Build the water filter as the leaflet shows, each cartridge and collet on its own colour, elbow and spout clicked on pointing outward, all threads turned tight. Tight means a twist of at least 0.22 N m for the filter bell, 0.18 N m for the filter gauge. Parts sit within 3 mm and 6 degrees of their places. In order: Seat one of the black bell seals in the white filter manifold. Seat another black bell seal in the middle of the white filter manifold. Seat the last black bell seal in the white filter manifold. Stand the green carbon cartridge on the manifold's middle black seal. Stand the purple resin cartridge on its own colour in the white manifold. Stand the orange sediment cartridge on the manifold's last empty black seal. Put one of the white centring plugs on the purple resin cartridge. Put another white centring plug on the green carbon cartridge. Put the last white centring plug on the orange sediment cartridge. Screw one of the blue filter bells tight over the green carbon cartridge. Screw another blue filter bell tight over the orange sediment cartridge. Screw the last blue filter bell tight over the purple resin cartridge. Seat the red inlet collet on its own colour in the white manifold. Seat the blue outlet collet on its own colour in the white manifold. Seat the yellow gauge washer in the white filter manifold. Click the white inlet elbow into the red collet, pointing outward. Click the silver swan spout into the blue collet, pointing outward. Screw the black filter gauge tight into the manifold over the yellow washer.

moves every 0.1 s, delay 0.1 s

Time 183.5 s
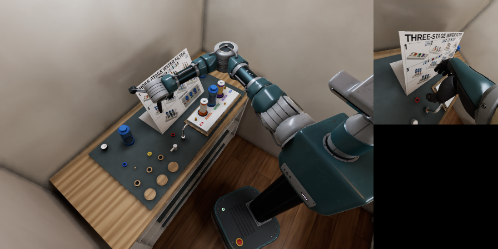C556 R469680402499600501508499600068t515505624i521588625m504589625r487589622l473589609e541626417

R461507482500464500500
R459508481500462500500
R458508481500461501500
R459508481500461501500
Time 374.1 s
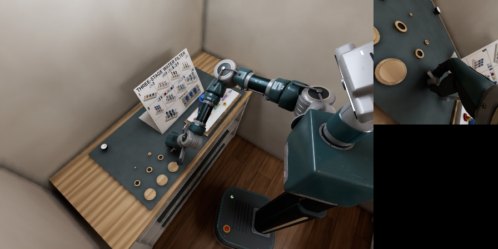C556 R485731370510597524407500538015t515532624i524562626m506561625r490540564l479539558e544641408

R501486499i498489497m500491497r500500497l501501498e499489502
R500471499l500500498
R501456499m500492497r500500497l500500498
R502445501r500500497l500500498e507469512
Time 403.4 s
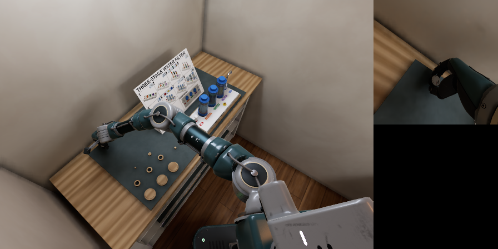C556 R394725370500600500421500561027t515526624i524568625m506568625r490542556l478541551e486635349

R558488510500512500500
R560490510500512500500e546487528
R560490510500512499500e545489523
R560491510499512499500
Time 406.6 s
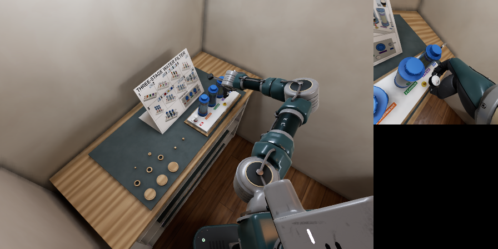C556 R557705441500600499536501593027t515526624i524568625m506568625r490542556l478541551e593620356

R500523500
R499511498
hold
hold
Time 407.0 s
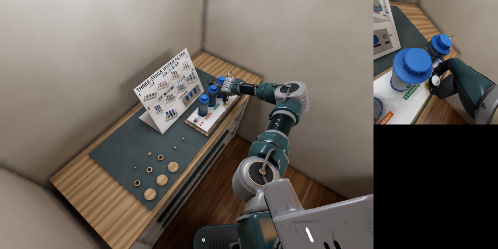C556 R558716443500600500537500593027t515526624i524568625m506568625r490542556l478541551e590626359

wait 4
Rt501516496m500491497r499501500l500501499
hold
R498500498
R497500498
hold
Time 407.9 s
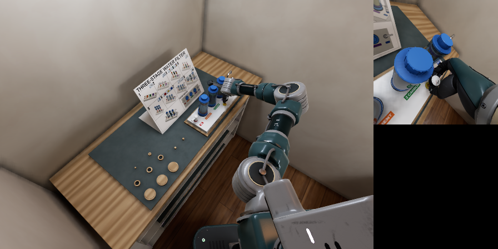C556 R558716443500600500537500593027t515526624i524568625m507568625r489543556l478542551e589626359

R498499499
hold
hold
R501503496
R503506493
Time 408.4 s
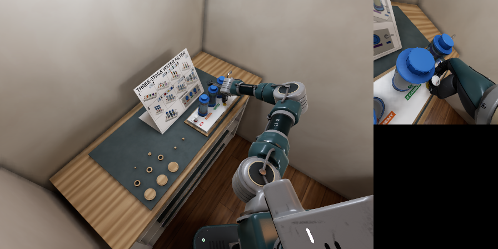C556 R558716443500600500537500593027t515526624i524568625m507568625r489543556l478542551e589626359

R503508494
R501507496
R500507498
R499506499
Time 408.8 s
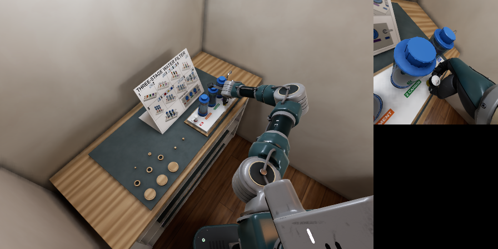C556 R559720441500600500537500593027t515526624i524568625m507568625r489543556l478542551e590627359

R499504499
hold
hold
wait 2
R499499499
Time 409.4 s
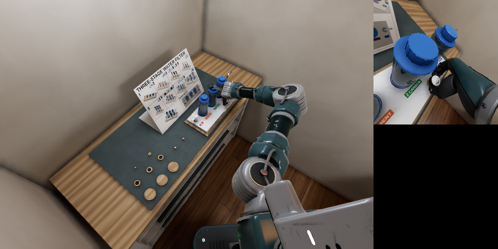C556 R559721442500600500537500593027t515526624i524567625m507568625r489543556l478542551e589628359

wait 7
R499500498t502520495i499491498m499490497
R499501498500504500500t502520494m499490496
R499502498500523500500t502521494
R499502499499544500500t502517496i499492498m500491497
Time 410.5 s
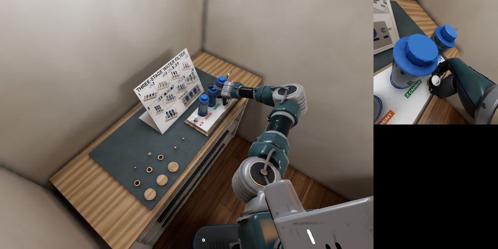C556 R559721442500600500540500592026t515526624i524567625m506568625r489543556l478542551e589628359

R499502499499556500500t501506499i499497499m500497499
R498501499499555499500t500499500i500501500m500501500
R498501498499537499500t500499500i500502500m500502500
R499500498499513500500t501498500i500502500m500502500
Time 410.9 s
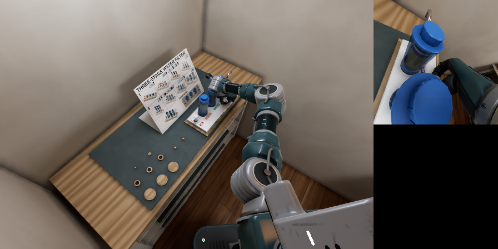C556 R559721442500600501590500544029t515525624i524568625m506569625r489543556l478542551e576633365

R500499497500481500500t501497500i500502500m500501500
R501499498501457500500t500496500i500504500m500503500
R501499498501443500500i500503500
R500499499501441500500t500497500r500499502l500499501
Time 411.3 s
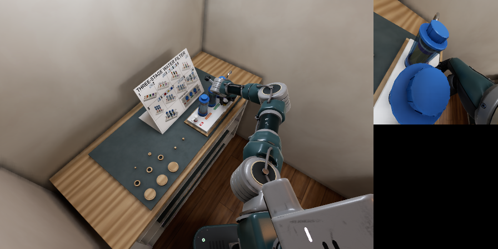C556 R559722442500600500572500570035t515522624i524572625m506573625r489543556l478542551e579632364

R499499499501443500500l500498504
R499500499500446500500t500502500i500499500m501499500r501498510l501497508
R499499499501462500500t500508500i500494500m501494500l501498508
R500498500502482500500t500512500i500489500m500488500
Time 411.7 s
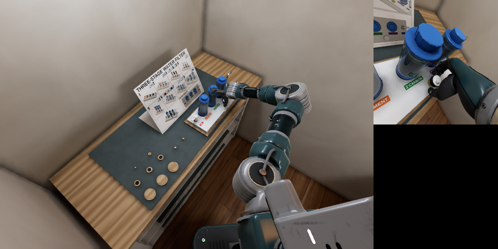C556 R559722442501600499504501600037t515521624i524572625m506573625r490541562l478539556e591626358

R499499499501495501500t500512500i500488500m500488500
Rt500503499i499500500m500500499
R500500499499514500500t501515495i498497498m500496497r500500498l500501498
R500500498499532500500t502527490i498492496m499491494r500500497l501500497
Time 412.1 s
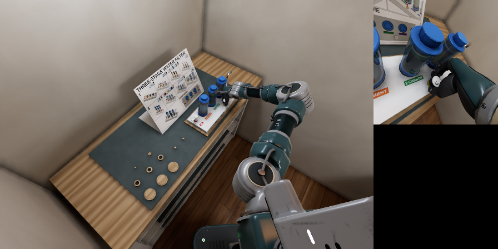C556 R559721442500600500496500600028t515524625i524566626m507568626r490541566l479539560e591624357

R499499499500547500500t503532488i498487495m499487494
R499499500500555499500t503530489r500500497l501501497
R499498500500559499500t502519495i499491498m500491498r500500499l500501499
R499498499500561499500t500503499i500499500m500499500r500500501l500500501
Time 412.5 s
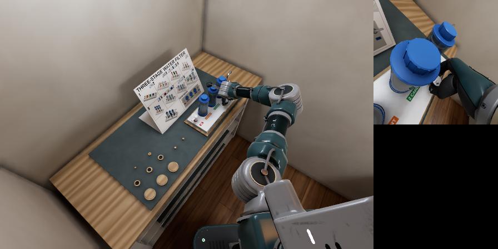C556 R559722442499600500557501582025t515527624i524566625m506568624r491541563l479540556e587629360

R499498499500552499500t500499500i500501500m500501500
R499498499499531499500t501498500i500502500m500502500
R499498498500503500500t501498500i500502500m500502500
R500499497500472500500t501497500i500503500m500502500e522497492
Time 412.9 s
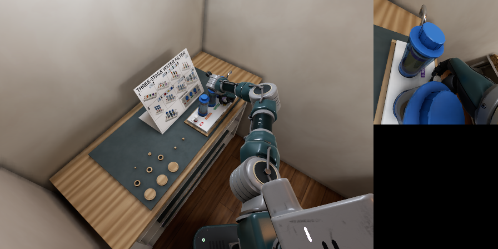C556 R559722442500600500592500538030t514524624i524568625m506571625r491540564l479539557e572635366

R501499497500451500500t500497500i500503500m500503500
R501499498501442500500
R500499499501441500500t500498500i500502500m500501500r500500501l500500501
R499499499501443500500i500502500
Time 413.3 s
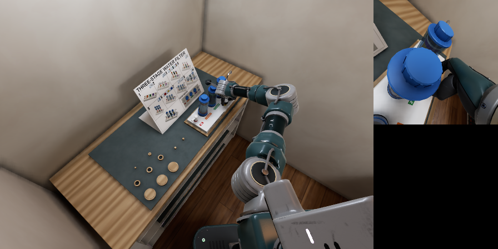C556 R559722442500600500551500586036t515522624i524571625m506574625r491540564l479539557e584631361

R498499498501449500500t500503500i500498500m500498500r499500502l500500502
R499499499501467501500t500509500i500492500m500492500
Rt500512500i500489500m500488500
Rt500502500i500489500m500488500
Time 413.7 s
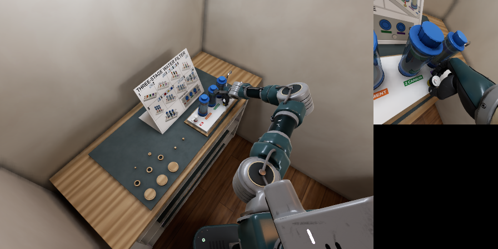C556 R559721442500600500496500600028t515524625i524566625m506568625r490540566l479539559e592625357

R499500499500503500500t501506498i499500499m500500499
R499501498500519500500t502519494i498496497m500496496r500500497l500500498
R499500497500537500500t503532489i498491496m500491494l501500497
R499499499500550500500t503532489i498488496m500488495
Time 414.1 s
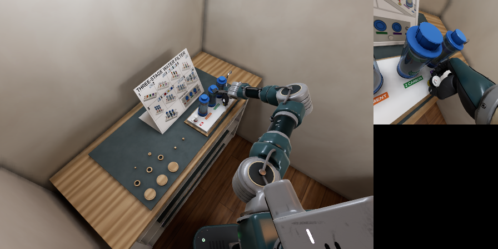C556 R559722442500600500511500599027t515525624i524566625m506568625r490540565l478539559e592626357

R499499500500556499500t503528490i498486496r500500498
R499499500499559499500t502514497i499494499m500494498r500500499
R499498499499560499500t501500500i500501500m499500500r500500501l499500501
R499498499499546500500t501499500i500502500m500501500
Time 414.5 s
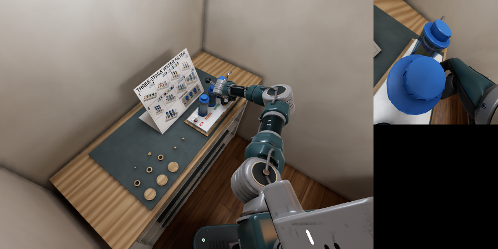C556 R559722442499600500576501564026t514526624i524566625m507568625r490540563l479539557e582632362

R499498498500524499500t501498500i500502500m500502500
Rt501498500i500502500m500501500
R500498497t500497500i500503500m500502500
R500498498500500500500
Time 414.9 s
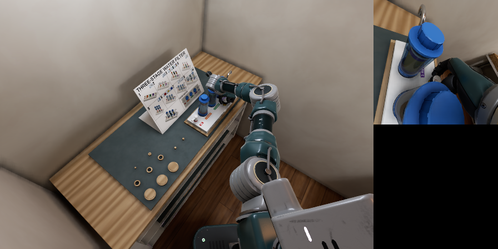C556 R559722442500600500593500538031t515524624i524569625m506571625r490540564l478539558e572635366

R500499499500495500500
R500500499500476500500t500499500i500501500m500501500r500500501l501500501
R500500498500455500500t500499500i500502500
R501499497501443500500m500501500r500500502l501500501
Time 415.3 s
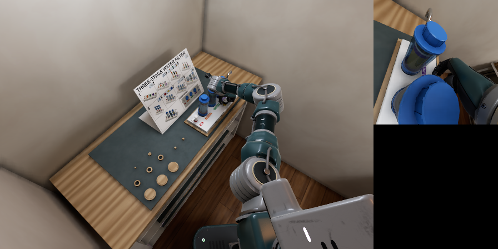C556 R558722442500600500583500555035t515522624i524571625m506573625r490540565l478539558e575634365

R500498498501440501500t500499500
R499499498501443501500l500500501
R498500498501447500500t500501500m500499500
R498500499501463500500t501506500i500495500m500493500
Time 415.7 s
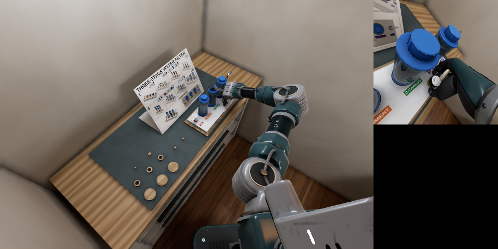C556 R559722442500600499520501598037t514521624i524573625m506573625r490540566l479539559e590628358

R499498500t501511500i500489500m500488500
R498498499501495501500t500511500m500488500
Rt500501500i500492501m500499500
R499500498500512500500t501514497i499498499m500494497r500500498l501500499
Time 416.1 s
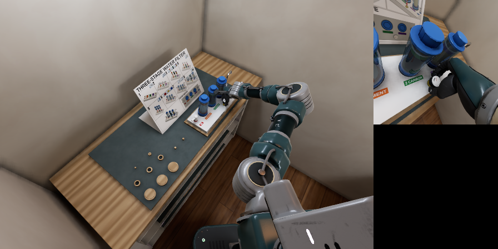C556 R559721442500600500495500600028t515523625i524565626m506566627r490540566l478539560e592625357

R499499498499531500500t503526492i498493497m499489494r500500497l501500497
R500499498499544500500t504533488i497490495m499485493
R500498498500547500500t504530489i498488496r500500497
R500498498500548499500t504532488i498485495m500481492r500500497l501501498
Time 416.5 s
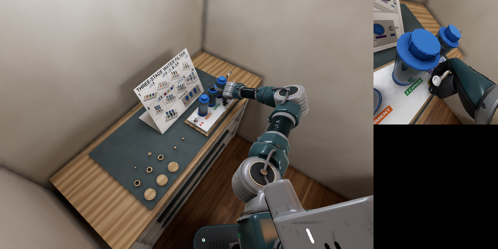C556 R559722442499600500536501593025t515526624i524566625m506567626r490540563l479539557e590628358

R500497498500548499500t503528490i498486496m500483493r500500498l500500498
R500497498499548499500t501513497i499494499m500492498r500500499l500500499
R500497498499546499500t499500500i499500500m499500500r500500502l500499501
R500497498499534499500t500499500i499501500m499501500r500500502
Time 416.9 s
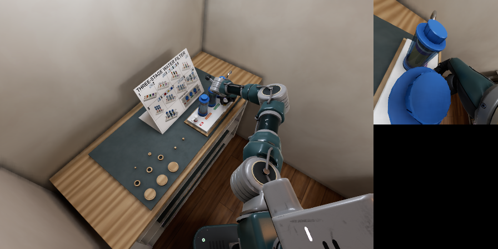C556 R559722442499600500586501551026t516526624i524566625m507568626r490540561l479539555e579633364

Rt500499500i499502500m499502500
R500499497500490500500t500498499i500502499m500501499
R501499497501468500500t500496499i500504499m500503499e527495490
R501499497501454500500t500496500i500505500m500505499r500500501l500500501
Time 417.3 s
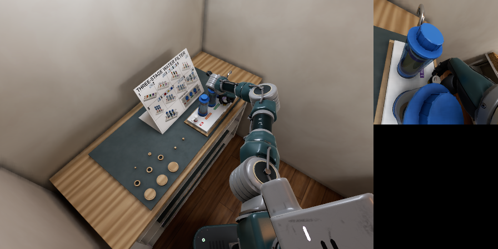C556 R559721442500600500591500542031t515523624i524569625m506570626r490540563l479539556e572635366

R500499498501449500500m500504499r500500502l500500502
R499500499500448500500i500502501m500501500
R499500499500449500500r500500502
R499499499501452501500l500500501
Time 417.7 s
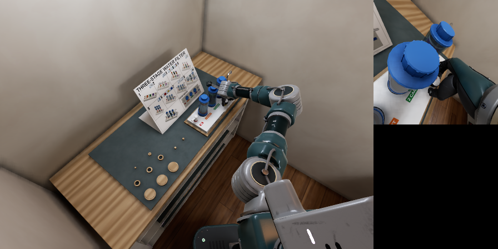C556 R559721442500600499544500590039t515520624i524574626m506574625r490540565l478539558e587630360

R499500498501456501500
R499499498501463501500t500504500i500496500m500496500
R499499499501478500500t500510500i500490500m500491500l501500501
R499498500t500512500i500487500m500488500
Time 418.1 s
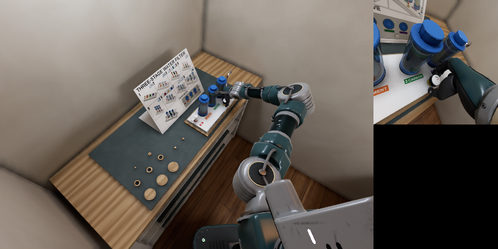C556 R559721441500600499489501599035t515521625i524572626m506572626r490540566l478539559e592625357

R499499499500498500500t500512500i500491500m500489500
R499499498500502500500t501508498i499496498m500498498
R499500497500515500500t502520493i498492496m500494495r500501498l500500498e504519497
R499500497500529500500t503531488i498486495m500488493r500500497
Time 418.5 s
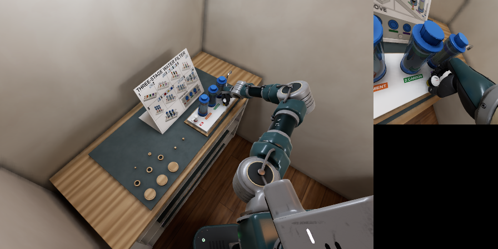C556 R559721442500600500489500599027t515524626i524567626m506567626r490540566l479539560e592623357

R499499498500539500500t504531488i498484495m500486494l501500497
R499498499500545500500t504531489i498483495m499484494r500500497l501501497
R499498499500549500500r500500497
R499498499500551500500r500500497l500500498
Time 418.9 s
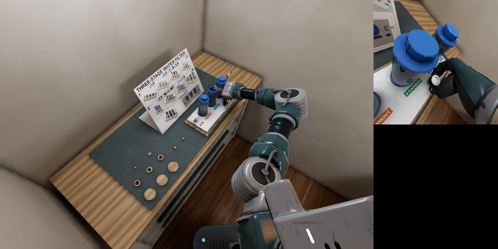C556 R559722441499600500542500591025t515526624i525567626m506567625r490540562l479539556e591631357

R499499499499551499500t502518495i498491498m500492497r500500499
R499499499499551499500t500502500i500499500m501500500r500500501l500500501
R499498499499542499500t500499500i500501500m501501500r500500502
R499498499500524500500i500502500m500502500
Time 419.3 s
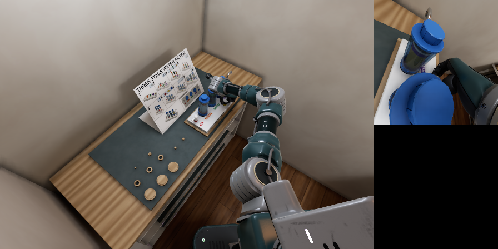C556 R559722442500600500590500543027t514525625i525567626m506568625r491540561l479539555e577636364

R499499498500508500500t501499500i500503500m500502500
R500499498t501498500i500503500m500502500
Rt501495500i500505500m500506500r500500501l500500501
Ri499504500m500504500r500500502l500500502
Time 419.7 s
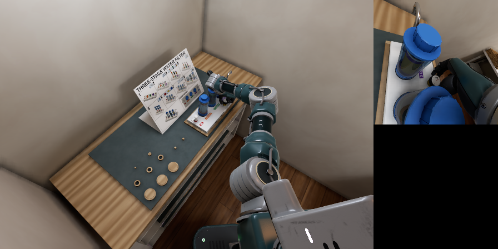C556 R559721442500600500595500531033t514523625i525570626m506571626r491540563l479539556e572638366

Rt501498500m500502500
R500499498500498500500r500500502l500500502
R500499498500483500500e514500494
R500499498500464500500r500500501
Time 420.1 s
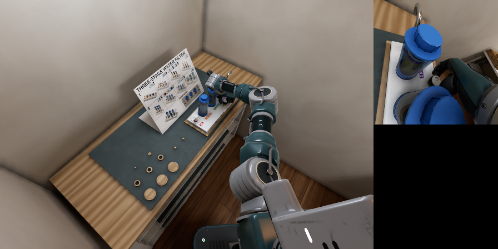C556 R559722442500600500592500538039t515520625i524574626m506574626r491540565l479539559e574638365

R501499497500452500500l500500501
R501499497501449500500
R499499498501449500500
R498499499501450501500
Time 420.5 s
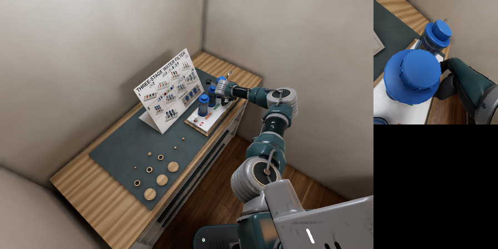C556 R560721441500600500556500583039t515520625i524574626m506574626r491540565l478539559e585634360

R498499499501453501500
R499500499500457501500e506484497
R500499499501466500500t500506500i500494500m500495500e497483504
R499498500501481500500t500511500i500488500m500489500
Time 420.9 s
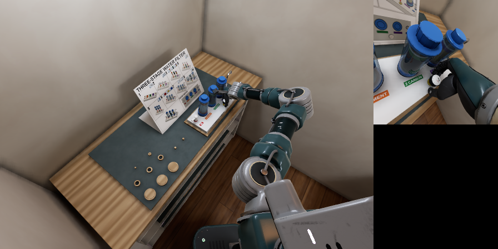C556 R559722441500600499497501600038t515520625i524574626m506573626r491540565l478539560e594628356

R499499499t500513500i500486500m500487500
R499499498500499501500t500503499i499498499m500500499
R499500498500505500500t501514496i498496497m499497497r499501499l500500499e501507498
R499501497500518500500t502526491i498490496m499492495r500500497l501500497e503521497
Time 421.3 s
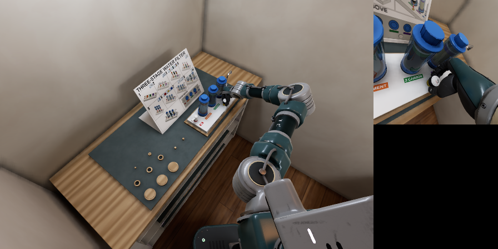C556 R559721442500600500487500599028t515524625i524567626m507568626r491540565l478539560e593625357

R500499498500531500500t503532488i498485495m499487494
R500498500500540500500t504530489r500500497
R500498500500546499500t504531488i497482494m500485494r500500497l501500498
R500498500500550499500l500500498
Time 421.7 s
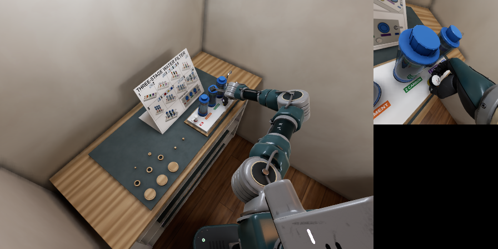C556 R559722441499600500529501596025t514527624i524567625m506567625r490540562l479539557e593632356

R500498500500551499500t504530489i498484495m500486495
R500498500499551500500t502515496i499493498m500493498
R500499499499551500500t500501500i500501500m499500500r500500501l500500501
R500498499499539499500t501500500i500502500m499501500
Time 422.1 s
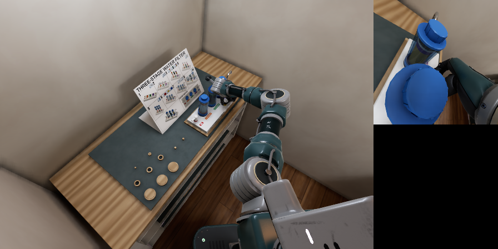C556 R559722442499600500584501555026t514525625i524566625m506567625r490540560l479539555e581637362

R500498499500520499500t501499500i500503500m500502500
R501499498500493500500t501499500i500503500m500503500
R501499498500470500500t501498499i500504500m500504499
R501499498500455500500t501495499i500504500m500505500r500500502l500500502
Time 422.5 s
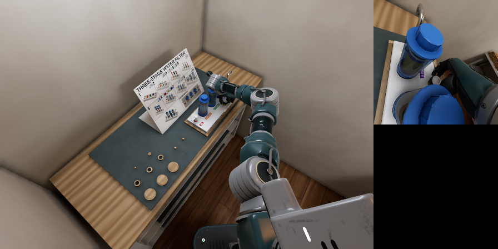C556 R559722442500600500591500540032t514523625i524570625m506570625r491540561l479539556e573639365

R500499498501450500500t501496499m500503500r500500503
R499499498501448500500r500501503
R499499498501448500500t501500500r500500502l500500502
R498499499500451500500r500500502
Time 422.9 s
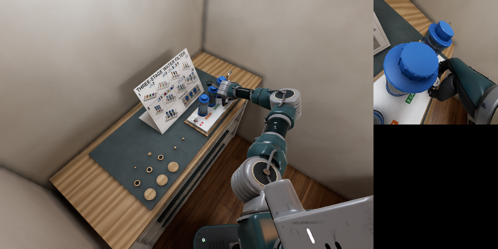C556 R560721442500600500546500589040t515519624i524573625m506574625r491540564l478539558e588634359

R499500498500456501500
R498500499501462501500t500502500i500497500m501498500
R499499499502476501500t500508500i500492500m501493500e497490504
R499498499501490500500t500511500i500488500m500489500
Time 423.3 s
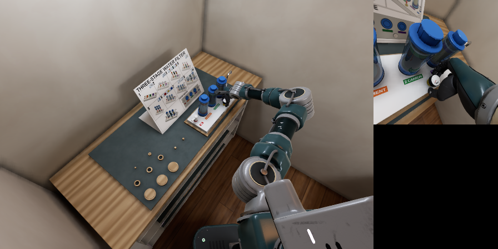C556 R560722442500600499490501600037t515520624i524572625m506573625r491540566l478539559e594628355

R499499498500498500500t500510500i499488500m500489500
R499500498500502500500t500503499i499498499m500500499
R499500498500514500500t501516496i498493497m500497497r499501498l501500498e503517496
R499500497499528500500t503528491i498488495m499492495r500500497
